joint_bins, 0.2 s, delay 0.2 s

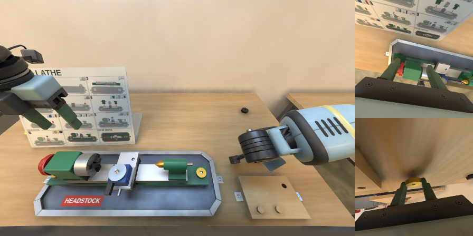R joints 135 43 -130 134 62 -102 -21, 411 -332 28, 28 -64 -71, 92 39 1, 38. L joints 141 65 -88 122 110 -103 -120, 397 297 212, 1 0 -100, 1 -100 0, 69. Torso joints 398. Base. Head 0 46. Camera 198 0 443, 69 0 -72, 0 -100 0

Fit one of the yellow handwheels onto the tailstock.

134 139 153 131 161 142 128 65 128 128 128 128 128 128 128 159 128 128 128 128 128 128
